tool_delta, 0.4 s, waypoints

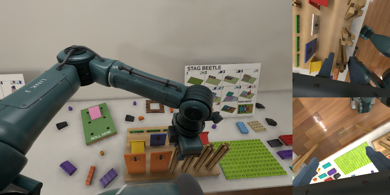R 439 302 44, 0 100 1, -96 -1 27, 110. L 105 395 194, 0 100 0, 6 0 -100, 33. Base. Camera 584, 0 66 75, 100 0 0

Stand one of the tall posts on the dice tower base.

R500500500 L500500505500500500467
